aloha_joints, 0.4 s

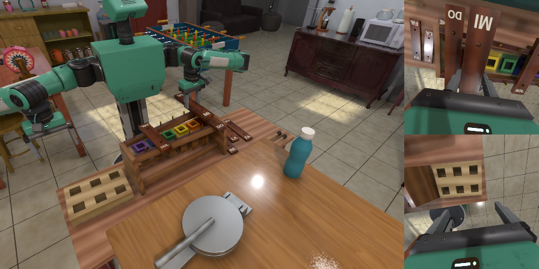R joints 79 74 -59 112 -85 110 -147, 488 -431 280, 0 0 -100, 9 -100 0, 110. L joints 94 35 -73 112 100 -106 82, 502 117 296, 0 0 -100, 7 -100 0, 48. Torso joints 552. Base. Camera 1243 -332 800, -65 44 -62, 55 83 2
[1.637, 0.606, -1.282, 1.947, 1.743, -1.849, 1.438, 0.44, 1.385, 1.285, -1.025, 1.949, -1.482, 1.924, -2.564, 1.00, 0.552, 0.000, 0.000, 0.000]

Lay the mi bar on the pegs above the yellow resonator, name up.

[1.619, 0.447, -1.317, 1.869, 1.691, -1.812, 1.519, 0.36, 1.386, 1.284, -1.025, 1.950, -1.481, 1.925, -2.562, 1.00, 0.552, 0.000, 0.000, 0.000]
